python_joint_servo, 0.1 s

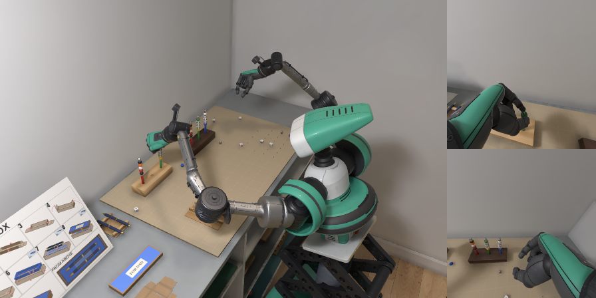R joints 122 44 -59 88 78 -92 68, 610 -154 273, 13 45 -88, 96 -27 0, 11, tips 15 29 124, 15 66 126, 6 43 74, -10 40 66, -21 39 60. L joints 124 51 -85 82 71 -71 84, 718 260 160, 33 -41 -85, -77 -64 1, 4, tips 15 -33 125, 16 -59 125, 7 -44 67, -10 -41 60, -21 -40 55. Torso joints 122. Base. Camera -311 1120 1092, 51 -63 -58, -78 -63 1
right.servo_j([2.132, 0.760, -1.027, 1.544, 1.360, -1.600, 1.189])
right.gripper.move(0.011)
right.move_thumb(0.015, 0.029, 0.124)
right.move_index(0.015, 0.066, 0.126)
right.move_middle(0.006, 0.043, 0.074)
right.move_ring(-0.010, 0.040, 0.066)
right.move_little(-0.021, 0.039, 0.060)
left.servo_j([2.170, 0.885, -1.488, 1.434, 1.233, -1.243, 1.461])
left.gripper.move(0.004)
left.move_thumb(0.015, -0.033, 0.125)
left.move_index(0.016, -0.059, 0.125)
left.move_middle(0.007, -0.044, 0.067)
left.move_ring(-0.010, -0.041, 0.060)
left.move_little(-0.021, -0.040, 0.055)
torso.move(0.122)
base.move(0.000, 0.000, 0.000)

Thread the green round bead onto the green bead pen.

left.gripper.move(0.005)
left.move_thumb(0.015, -0.031, 0.125)
left.move_index(0.016, -0.060, 0.125)
left.move_ring(-0.010, -0.042, 0.060)
